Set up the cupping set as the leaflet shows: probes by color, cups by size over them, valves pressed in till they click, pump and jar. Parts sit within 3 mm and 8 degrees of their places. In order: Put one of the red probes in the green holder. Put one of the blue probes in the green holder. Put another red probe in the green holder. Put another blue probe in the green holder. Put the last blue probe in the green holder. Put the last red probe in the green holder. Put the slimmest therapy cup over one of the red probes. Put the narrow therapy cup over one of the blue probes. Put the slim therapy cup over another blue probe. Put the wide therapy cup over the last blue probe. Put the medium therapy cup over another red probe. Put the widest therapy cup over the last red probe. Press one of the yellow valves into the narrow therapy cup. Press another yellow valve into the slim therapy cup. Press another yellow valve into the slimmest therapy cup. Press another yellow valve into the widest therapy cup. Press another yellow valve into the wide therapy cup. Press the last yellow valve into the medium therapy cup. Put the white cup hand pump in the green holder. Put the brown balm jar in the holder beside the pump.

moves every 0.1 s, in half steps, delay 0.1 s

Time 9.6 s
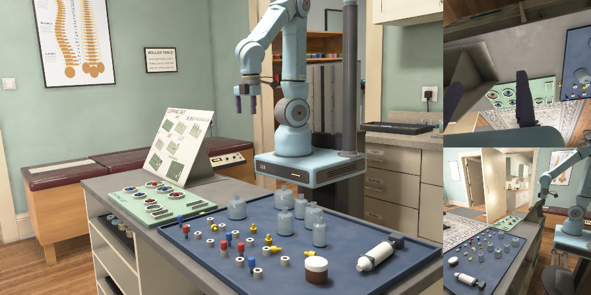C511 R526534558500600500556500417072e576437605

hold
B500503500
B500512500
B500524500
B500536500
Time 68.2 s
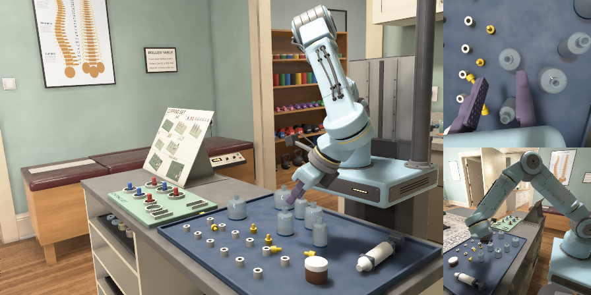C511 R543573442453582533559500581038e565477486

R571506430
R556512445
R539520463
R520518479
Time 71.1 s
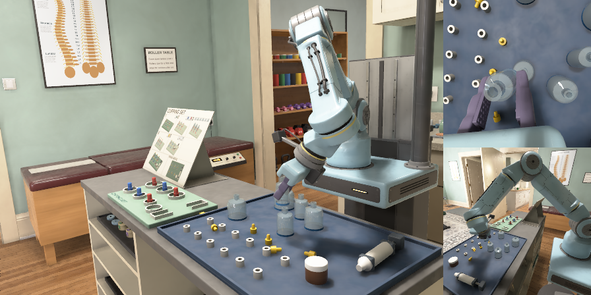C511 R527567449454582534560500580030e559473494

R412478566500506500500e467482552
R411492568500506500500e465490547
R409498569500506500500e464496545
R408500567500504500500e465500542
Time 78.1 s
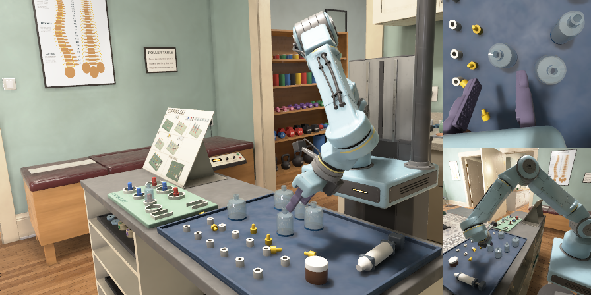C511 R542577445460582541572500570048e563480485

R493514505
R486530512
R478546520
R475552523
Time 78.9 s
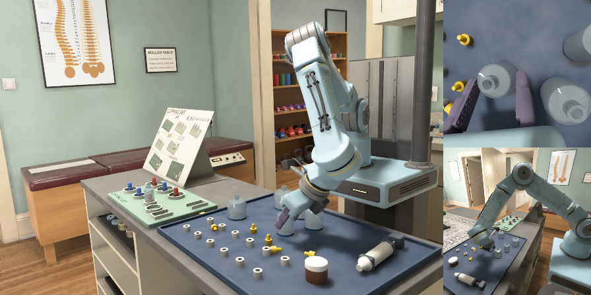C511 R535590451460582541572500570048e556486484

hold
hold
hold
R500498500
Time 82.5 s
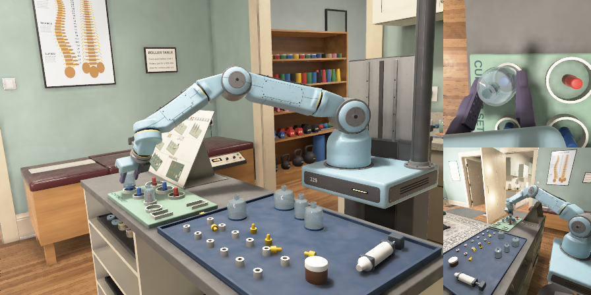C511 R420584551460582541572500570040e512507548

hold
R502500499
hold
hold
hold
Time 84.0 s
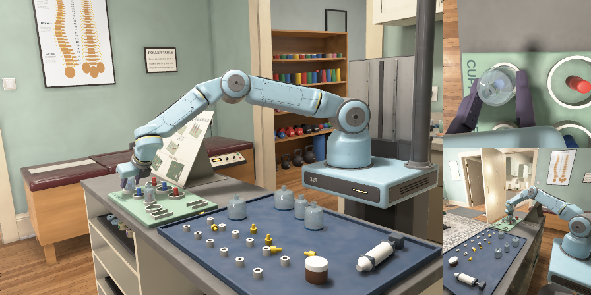C511 R420588551460582541572500570040e512509548

hold
hold
R500504500500500500510
R500504500500500500508
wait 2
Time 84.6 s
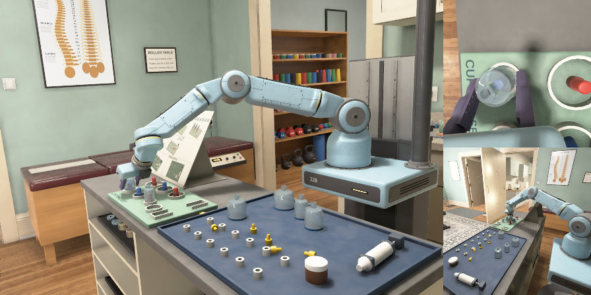C511 R420589551460582541572500570048e511510548

R500498500
R503496501
R503486503
R504468500
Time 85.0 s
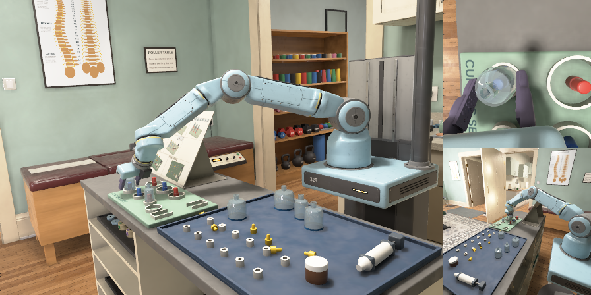C511 R421587551460582541572500570048e512509548

R512450493
R536434477499502498500
R562434462499502498495e537414496
R585454449497502499500
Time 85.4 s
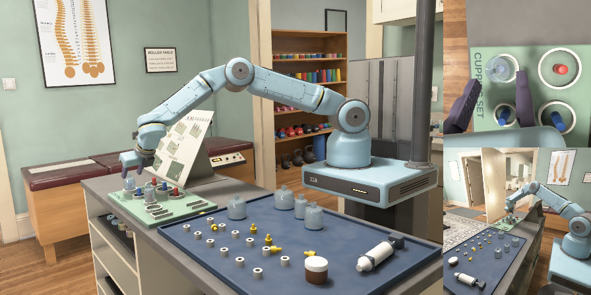C511 R426577548460582541572500569048e515500548

R600476443497504497500
R608492435498506494500
R608498435498506494500
R606502436497504497500
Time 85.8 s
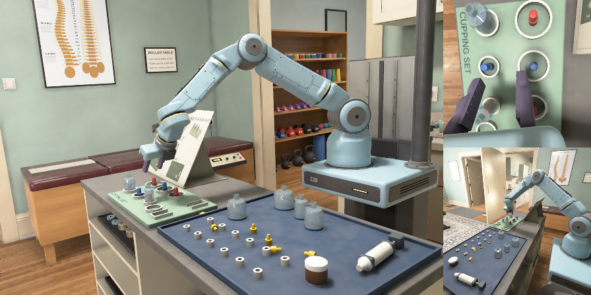C511 R447572534463583541574500567043e525483544

R608502435497504497500e540456471
R608502435497506497500e538462472
R606500436498506494500e537468468
R606500436498506494500e536470466
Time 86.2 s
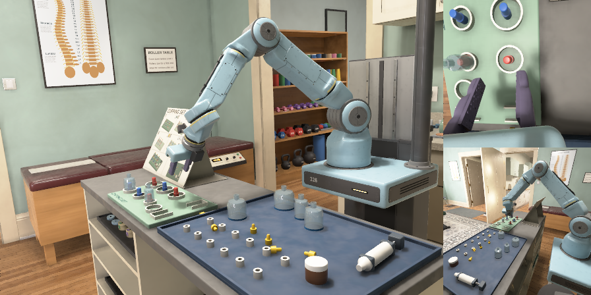C511 R470572520465585539576501565043e534473537

R607502433497504497500e536474466
R606502436497504497500
R608502435497504497500
R605500434497506497500
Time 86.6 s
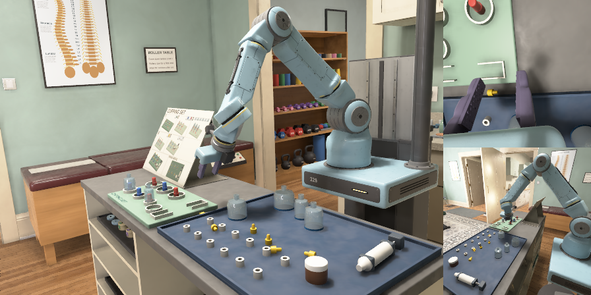C511 R492572506468587538578501563043e542467529

R605500434498506494500
R606500436498504494500
R604502437497504497500e526494464
R605502434497504497500e524498462
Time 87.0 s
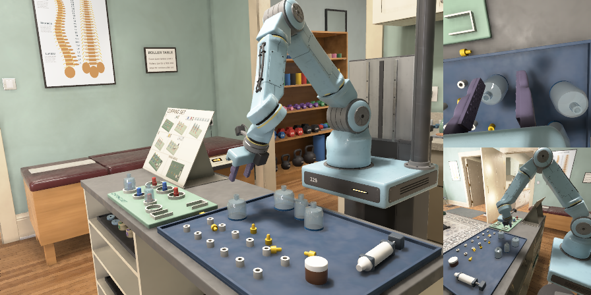C511 R518572490472589537580500560043e551463519

R603500435497504497500e527500459
R604500437497504497500e528502456
R602502437497504497500
R592506444499504496500
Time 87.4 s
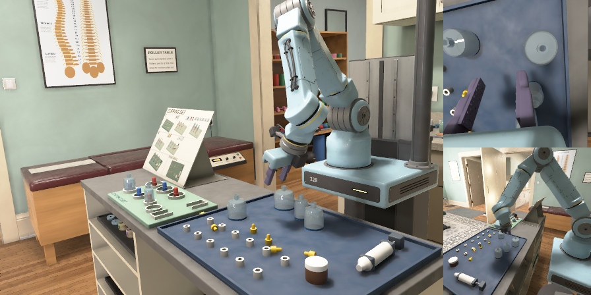C511 R538572477474590536582500558043e555463512

R577508452499504496500
R555516465
R536518477
R515512490
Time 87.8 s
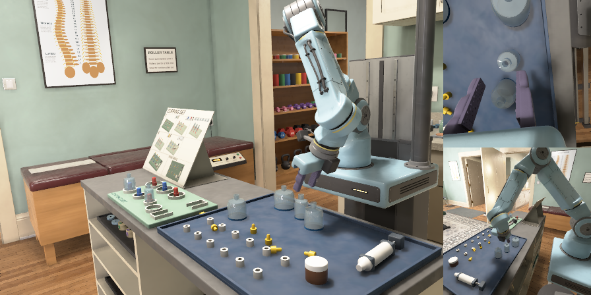C511 R553574468476590535583500556043e560465503

R506504498
hold
R500500500
R499504503
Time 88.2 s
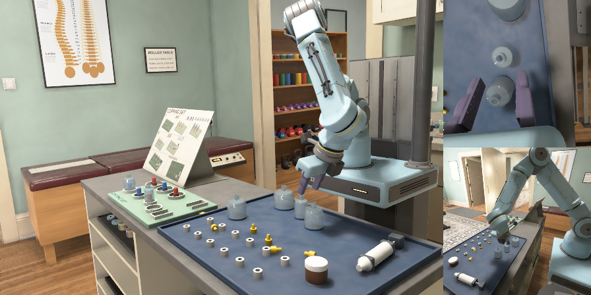C511 R554575467477591535583499556043e560467501

R494518507
R490536513
R486554519
R486558519
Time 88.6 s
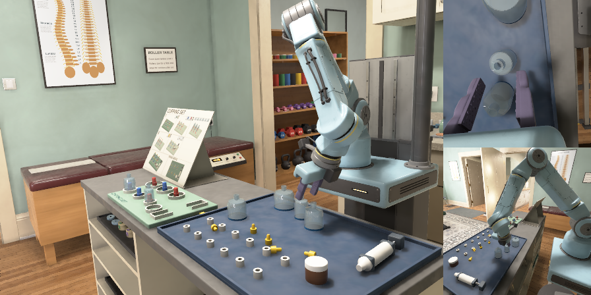C511 R553581469477591535583499556043e558469500

R489548515e476530488
R490534513
R492518507498500501500
R496508501498500501489
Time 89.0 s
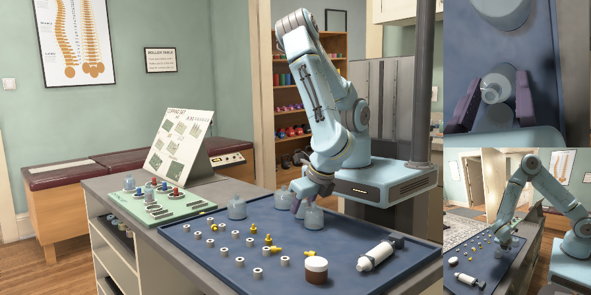C511 R550591472477591535583500556043e553475497

hold
hold
hold
R496494501
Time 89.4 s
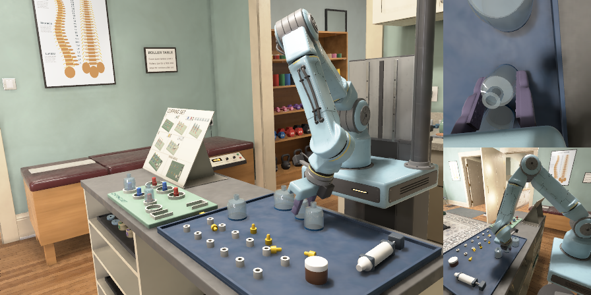C511 R550591472476591535583500556035e553475497

R490478506500500500496
R477460512
R455444522
R434438533
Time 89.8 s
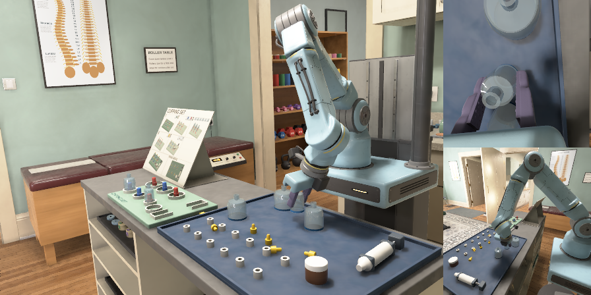C511 R545583475476591535583500556035e554469504

R416440543
R405452547
R397472550
R395488551e466502548
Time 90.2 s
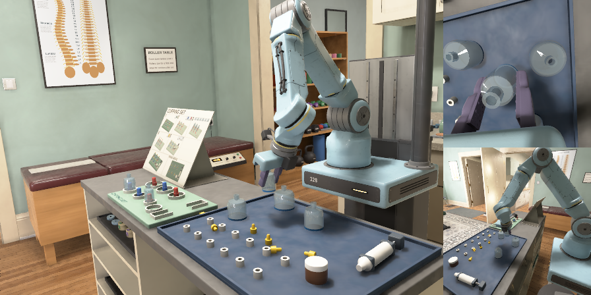C511 R528573483476591535583500556035e553464514

R395496551
R394500553
R392500554
R394500552
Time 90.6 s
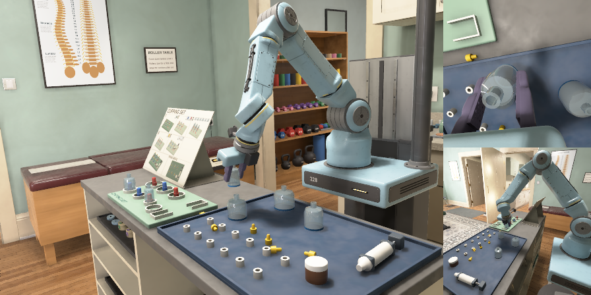C511 R505572495477591535583500556035e545465524

R394500552
R394500552
R392500552e458534536
R394500552e457538537
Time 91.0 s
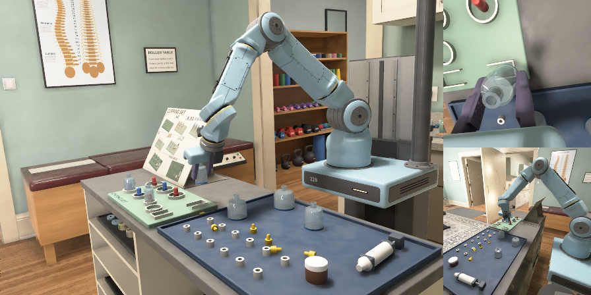C511 R481572507477591535583500556035e537470531

R394500552
R394500552
R392500552
R392500552
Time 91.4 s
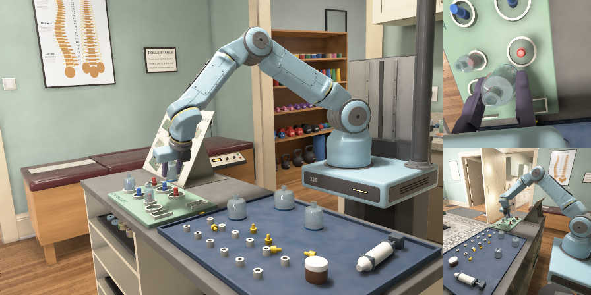C511 R458572519477591535583499556035e528479538

R392502552
R402512546
R426536536
R453554523
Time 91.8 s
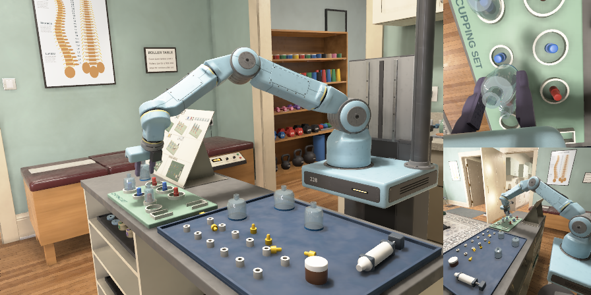C511 R437574530477591535583500556035e519493541

R478554509
R494542500
R501522497
R501508497
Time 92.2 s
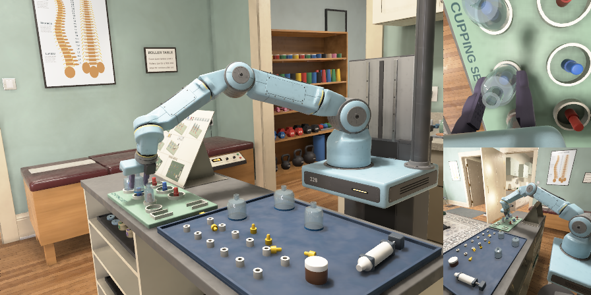C511 R432585532476591535583500556035e514504541

hold
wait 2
R499502498
R499506498
R499510498
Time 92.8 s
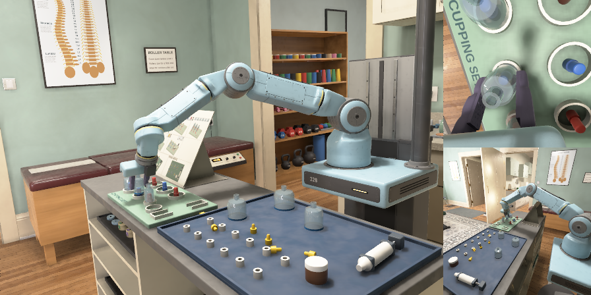C511 R432585532476591535583500556035e514505541

R499510498
R500512500
R500512500
R500512500
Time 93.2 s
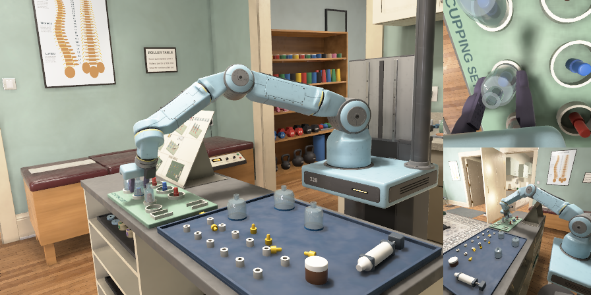C511 R432587531476591535583500556035e513506540

R500508500
R500504500499500503500
hold
R500502500500500500500
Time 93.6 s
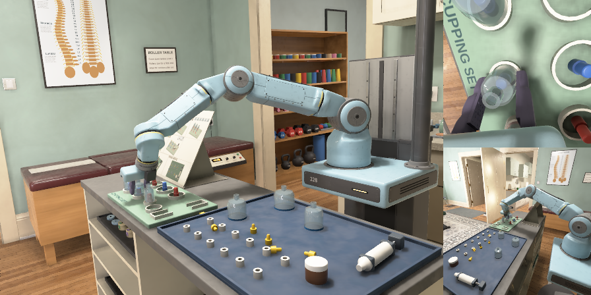C511 R432589531476590535583501556035e513507540

hold
hold
R500502500500500500510
R500502500500500500508
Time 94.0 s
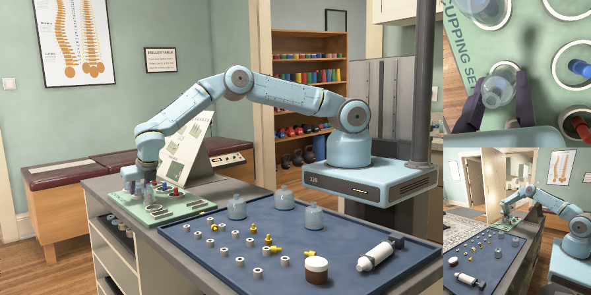C511 R432589531475590535583501556035e513507540

hold
hold
R501498502
R503496503e500496511
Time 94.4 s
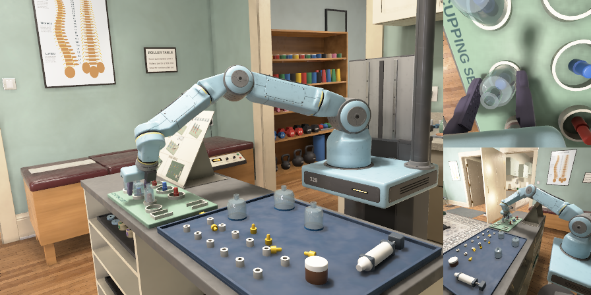C511 R432589531475590535583501556043e513507540

R503484503
R502468499
R515448490
R540436475
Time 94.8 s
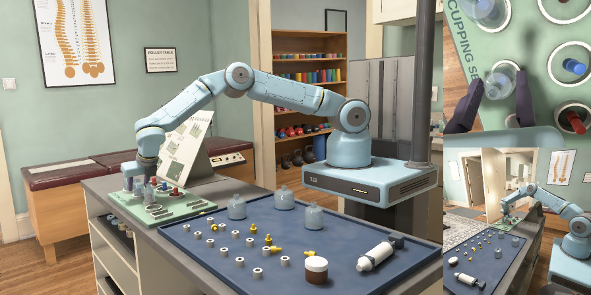C511 R433584531475590535583501556043e514504542

R565438457503498501516
R585460442505496502500
R596484438505494502500
R599494436505494502500e542444470
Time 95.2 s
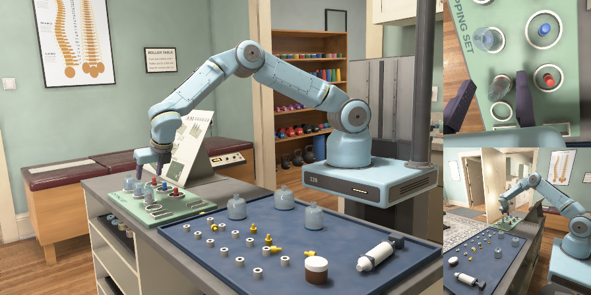C511 R451573520473589537581501559059e524485537

R600498434505494502500
R600500434505494502500
R600502434505494502500
R600500434506494504500
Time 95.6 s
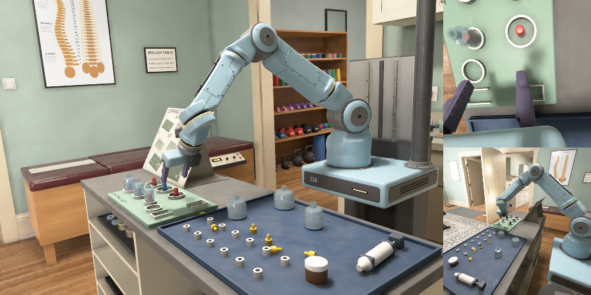C511 R472573505469587538578500563059e534475528

R599500434506494504500
R600500434505494502500e539480456
R599500436505494502500e537486457
R599500436506494504500e539488452
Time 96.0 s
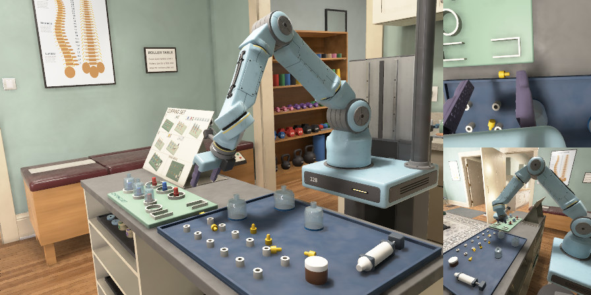C511 R494573491464584540575500566059e543471518

R595502436504494505500
R585506442503494503500
R566510456503496501500
R549518467
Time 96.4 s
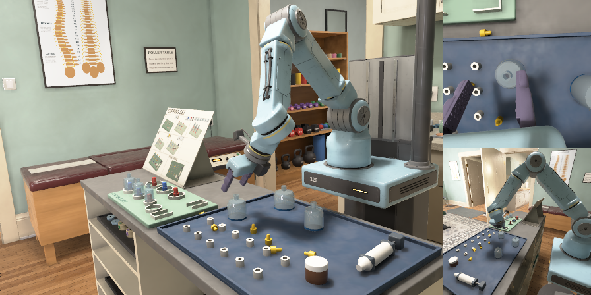C511 R511574479460582541572501569059e549470510

R529518482502500499500
R512510493
hold
hold
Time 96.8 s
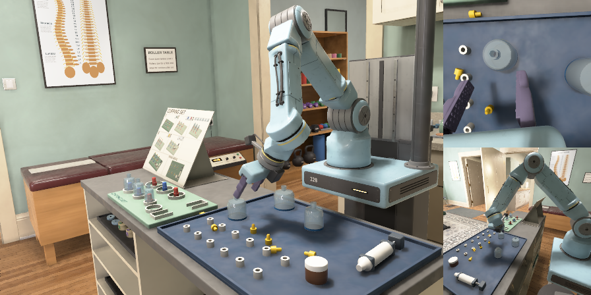C511 R516576476460582542572500569059e551471504

R499500498
R496508501
R491520510
R481536518
R476550525
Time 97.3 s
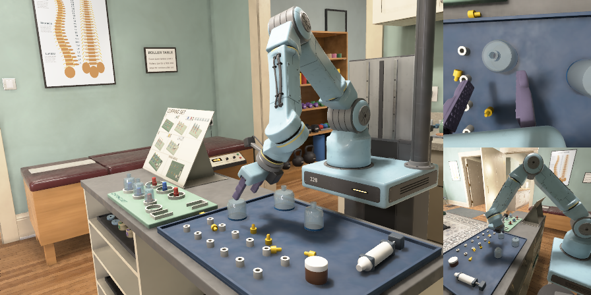C511 R515579477460582541572500570059e548474504

R476552525
R480542521
R486526514
R490514506
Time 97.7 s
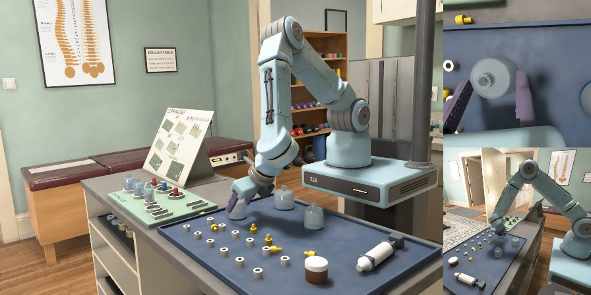C511 R510589482461582542572499569059e544479503

R494506502500500500489
hold
R500500500
hold
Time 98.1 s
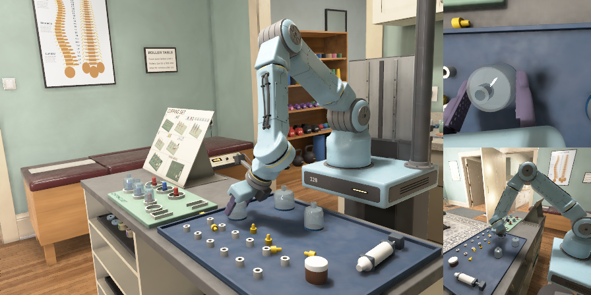C511 R509590482460582542572499569052e543480503

R499492503
R493474509498500501496e502482521
R479456523e502468538
R460442544500500500500e503460551
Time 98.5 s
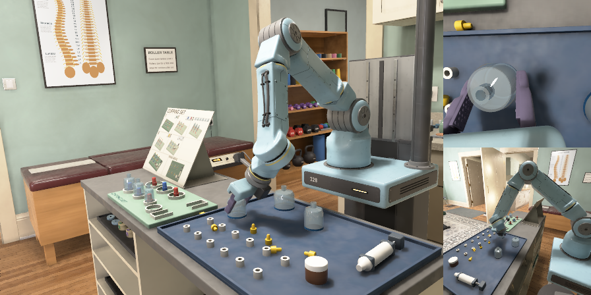C511 R508588483460582541572500570051e543478505

R441444563
R430458578
R422476585
R419488589
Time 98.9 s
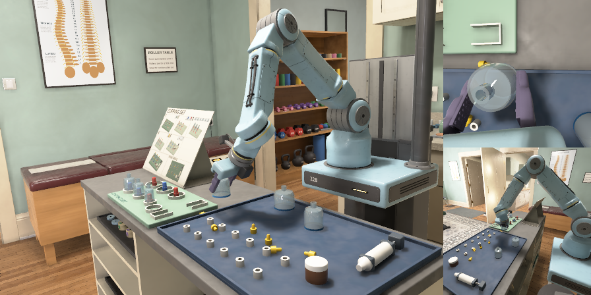C511 R497577496460582541572500569051e543470517

R417496589e473504556
R417500589e469508558
R419500589e470512555
R419500589e472514554
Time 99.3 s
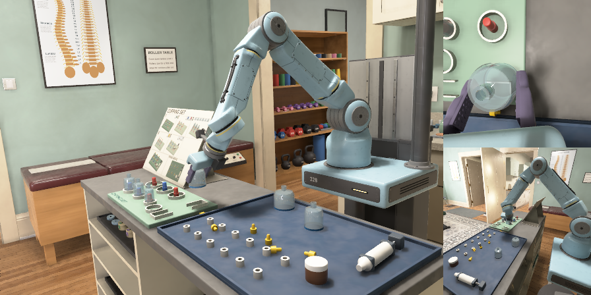C511 R479576515460582541572500569051e538470529

R419500589e472518552
R417500589499500503500e472522552
R424508584
R437522568
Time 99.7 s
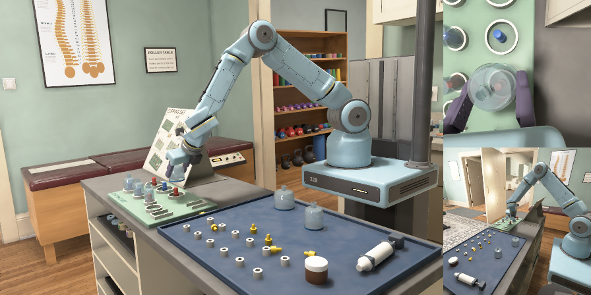C511 R461576535460582541572500569051e531474541

R455534548
R477540522
R495534504
R501518497
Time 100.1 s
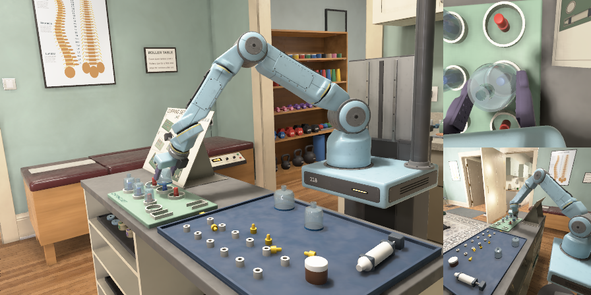C511 R452582547460582541572500569051e525482546

hold
R502500499
hold
hold
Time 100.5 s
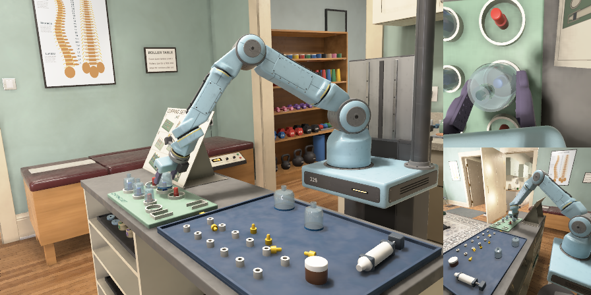C511 R452585546460582541572501569051e524483546

hold
R499502498
R497504499502500499500
R497506499
R497510499
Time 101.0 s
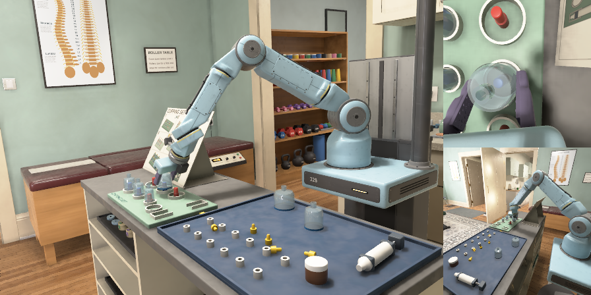C511 R451585546460582542572500569051e524483545

R500510500
R500510500
R500510500
R500512500
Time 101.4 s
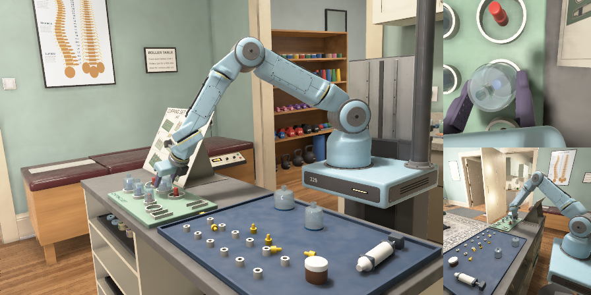C511 R451587546460582542572500570051e523485545

hold
hold
R500500500
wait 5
R499500503500500500510
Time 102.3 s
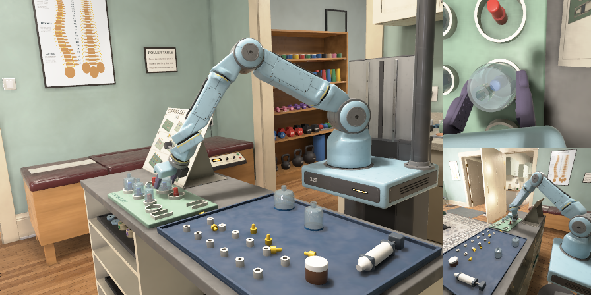C511 R451588546460582542572500569051e523486544

R499500503500500500509
hold
hold
R502498499
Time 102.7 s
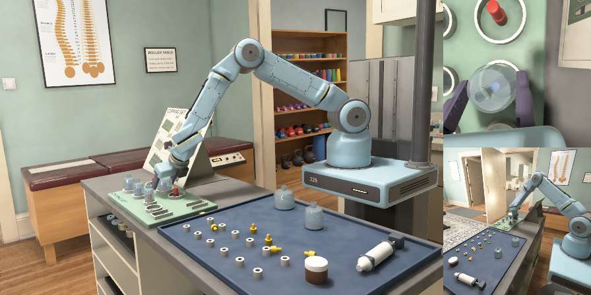C511 R451588546460582542572500569060e523486545

R503496501
R504486500
R504468500
R520458485
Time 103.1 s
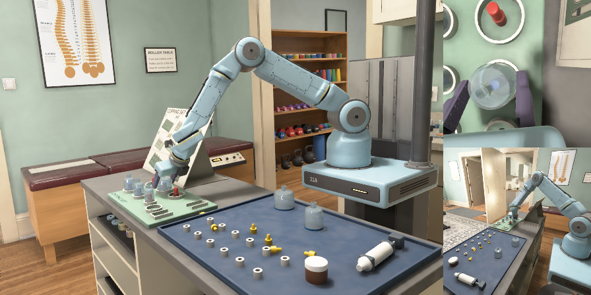C511 R452586546460582542572500570060e523485545

R548466459
R573478436500500500494
R588490424
R590496425e534470456
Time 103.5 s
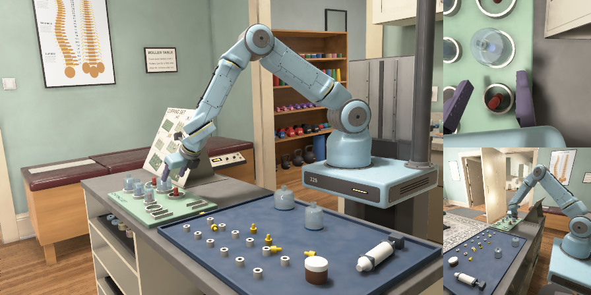C511 R466580534460581541572500570054e532474538

R592498422e533476459
R590498425e532480457
R593498421
R592496422
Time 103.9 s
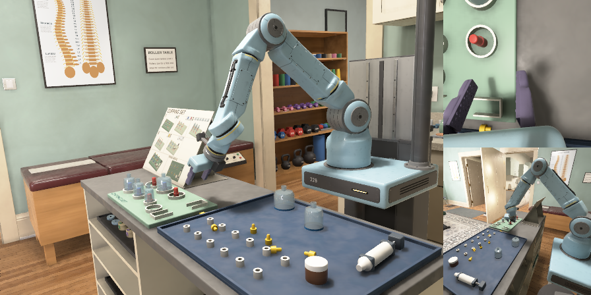C511 R486579517459582541572500570054e539469528

R590496423
R592498422
R592498422
R590498423e527498455
